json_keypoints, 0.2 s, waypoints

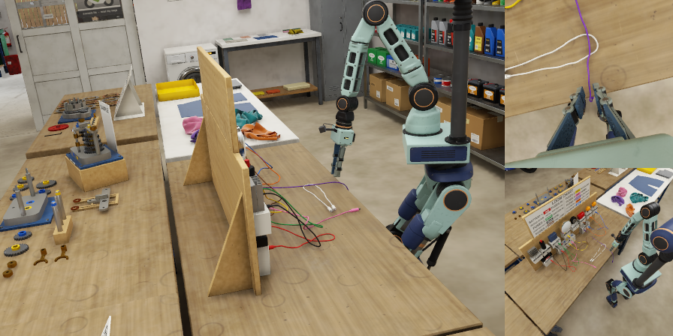R 370 42 62, 19 8 -98, 39 -92 0, 22. Base. Camera 230 2095 855, 22 -91 -34, -98 -20 -10
{"arm": {"points": [347.2, 32.9, 179.7, 362.3, 61.7, 62.3, 378.4, 23.3, 62.4]}, "base": [0.0, 0.0, 0.000]}

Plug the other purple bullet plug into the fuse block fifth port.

{"arm": {"points": [348.9, 32.4, 149.6, 364.2, 61.5, 32.3, 380.2, 23.0, 32.3]}}
